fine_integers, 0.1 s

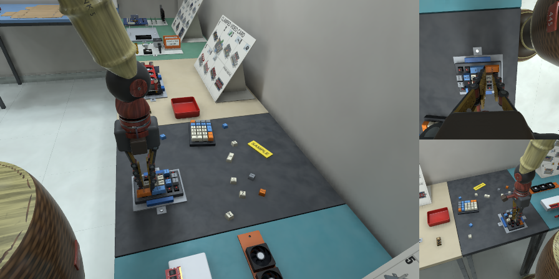R 377 117 60, 0 0 -100, -99 11 0, 14. Camera 349 -346 552, 31 72 -62, 93 -37 5
37708,11708,6039,20983,-23381,54,1401

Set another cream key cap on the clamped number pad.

37797,11738,5774,21011,-23380,67,937
